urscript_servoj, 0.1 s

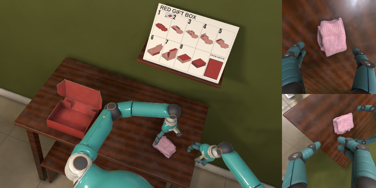R joints 96 113 -50 129 119 -60 -15, 441 -246 133, 25 43 -87, 46 73 50, 42, tips 0 -30 146, 12 29 147, -12 29 147. L joints 125 28 -66 79 90 -98 44, 518 -83 90, 5 -4 -100, -81 58 -6, 125, tips 0 71 146, 12 -71 147, -12 -70 147. Torso joints 299. Base. Camera -452 -76 1455, 66 12 -74, 32 -94 13
servoj([1.6693, 1.9669, -0.8795, 2.2600, 2.0768, -1.0423, -0.2543]) # right
rq_move(169) # right
set_thumb([0.000, -0.030, 0.146]) # right
set_index([0.012, 0.029, 0.147]) # right
set_middle([-0.012, 0.029, 0.147]) # right
servoj([2.1832, 0.4861, -1.1482, 1.3875, 1.5628, -1.7122, 0.7638]) # left
rq_move(3) # left
set_thumb([0.000, 0.071, 0.146]) # left
set_index([0.012, -0.071, 0.147]) # left
set_middle([-0.012, -0.070, 0.147]) # left
set_torso([0.299])
set_base([0.000, 0.000, 0.0000])

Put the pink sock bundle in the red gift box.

rq_move(170) # right
set_middle([-0.012, 0.030, 0.147]) # right
servoj([2.1824, 0.4705, -1.1565, 1.3609, 1.5614, -1.7317, 0.9083]) # left
rq_move(2) # left
set_index([0.012, -0.070, 0.147]) # left
set_middle([-0.012, -0.071, 0.147]) # left
